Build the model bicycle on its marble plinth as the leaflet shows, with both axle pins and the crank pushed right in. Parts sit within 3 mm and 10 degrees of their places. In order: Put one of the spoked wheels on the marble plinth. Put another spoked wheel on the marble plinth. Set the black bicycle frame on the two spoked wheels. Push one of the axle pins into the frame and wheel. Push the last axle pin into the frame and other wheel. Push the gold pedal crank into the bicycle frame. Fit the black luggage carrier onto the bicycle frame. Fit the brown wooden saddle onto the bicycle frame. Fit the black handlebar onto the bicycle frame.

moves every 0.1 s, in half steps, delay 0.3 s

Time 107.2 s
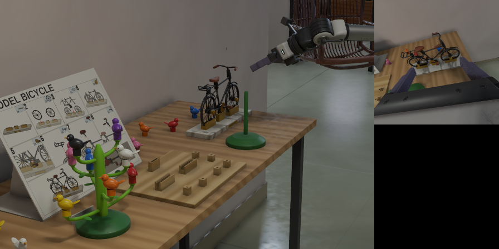C517 R556607745426553541549500587110e690585725

done
